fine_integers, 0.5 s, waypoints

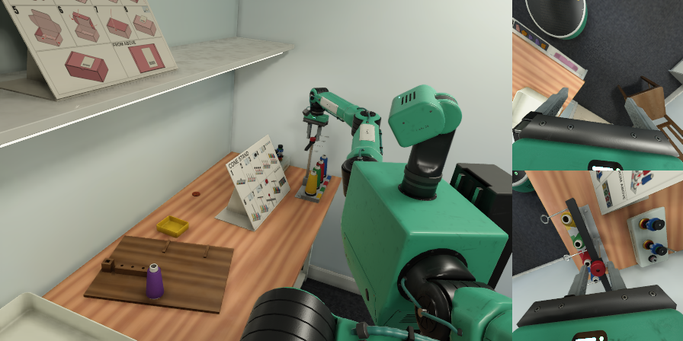R 31 -984 267, -1 -1 -100, 79 -61 0, 37. L 433 487 427, 0 0 -100, 0 100 0, 110. Base. Camera 491 679 881, -11 -89 -43, -99 8 8
3091,-98352,26719,28105,13890,-232,3673,43275,48699,42738,4,-31398,-14,11000,0,0,0

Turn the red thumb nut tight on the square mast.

3121,-98370,26769,23858,20361,-229,3673,43270,48716,42738,4,-31393,3,11000,6,10,2
